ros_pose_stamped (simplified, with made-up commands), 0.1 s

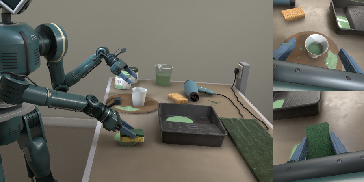R 566 179 53, 59 58 -57, 70 -72 -1, 54. L 294 554 145, 75 30 -59, 37 -93 0, 110. Camera 1249 -824 626, -53 79 -31, 82 57 6
right_pose: {position: {x: 0.5662, y: 0.1793, z: 0.0527}, orientation: {x: -0.822, y: -0.330, z: -0.428, w: 0.178}}
right_gripper: {position: 0.0536}
left_pose: {position: {x: 0.2936, y: 0.5543, z: 0.1451}, orientation: {x: -0.876, y: -0.168, z: -0.444, w: 0.084}}
left_gripper: {position: 0.1100}

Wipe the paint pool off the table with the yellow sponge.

right_pose: {position: {x: 0.5646, y: 0.1820, z: 0.0517}, orientation: {x: -0.821, y: -0.334, z: -0.427, w: 0.180}}
right_gripper: {position: 0.0528}
left_pose: {position: {x: 0.2936, y: 0.5542, z: 0.1453}, orientation: {x: -0.876, y: -0.168, z: -0.445, w: 0.084}}
